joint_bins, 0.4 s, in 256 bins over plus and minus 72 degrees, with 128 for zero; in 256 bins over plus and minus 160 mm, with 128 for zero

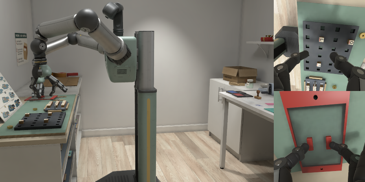R joints 109 37 -129 80 -67 22 50, 597 -321 47, -4 2 -100, 15 99 1, 42, tips 0 -31 145, 23 98 133, 0 28 146, -23 100 131. L joints 140 54 -135 113 -80 26 -40, 458 349 180, -6 1 -100, 100 1 -6, 43, tips 0 31 145, 23 -103 129, 0 -30 146, -23 -102 129. Torso joints 658. Base. Camera 216 1772 454, -15 -97 -19, -99 16 0

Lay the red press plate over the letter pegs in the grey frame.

128 128 128 128 128 128 128 40 128 131 128 128 126 130 128 124 127 128 126 130 128 128 128 128 128 128 128 89 128 128 128 128 128 128 128 128 128 128 128 128 128 128 128 128
